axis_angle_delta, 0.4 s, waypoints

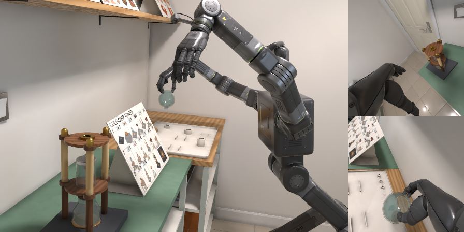R 546 -423 270, 1 0 -100, 90 43 1, 47, tips 15 13 125, 24 74 126, 7 75 125, -10 43 56, -22 42 51. L 520 480 467, 0 0 -100, -47 -88 0, 96, tips 15 12 123, 21 -106 124, 4 -106 125, -13 -107 122, -28 -104 102. Base. Camera 601 1559 597, -5 -97 -23, -100 4 6

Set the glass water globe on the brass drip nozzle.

right position: 1.4 14.3 5.9; rotation: 0.33 -0.03 -0.94 1.4; gripper: 3.2; thumb: 0.1 1.9 -0.2; index: -0.1 -0.9 -0.1; middle: 0.0 -0.9 -0.3; ring: 0.0 0.0 0.0; little: 0.0 0.0 0.0
left position: 0.0 0.1 0.0; rotation: -1.00 0.01 -0.09 0.1
base: 0.0 0.0 0.0
